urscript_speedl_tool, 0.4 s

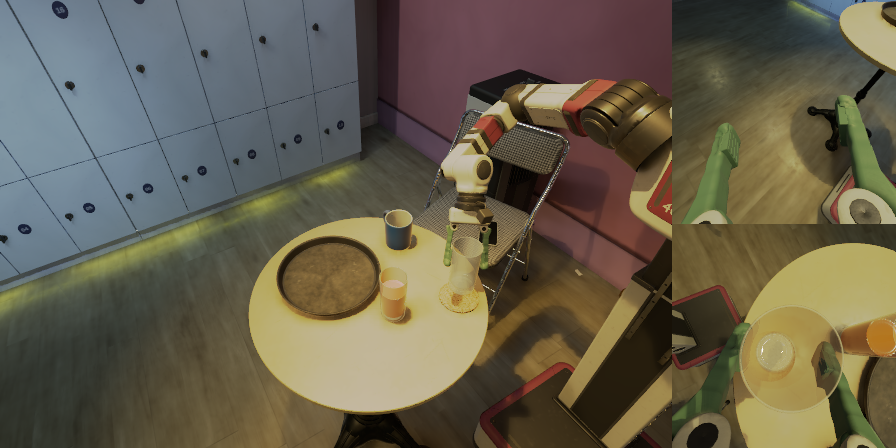R 243 686 627, -11 82 -56, -98 0 20, 64. L 344 700 5, -83 49 26, 13 -28 95, 100. Camera 1620, -6 66 75, 100 8 0

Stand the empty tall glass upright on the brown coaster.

speedl(in_tool([-0.046, -0.008, 0.028, 0.04, -0.01, -0.04]), a=5) # right
rq_move(121) # right
speedl(in_tool([0.000, 0.000, 0.000, 0.00, 0.00, 0.00]), a=5) # left
rq_move(0) # left
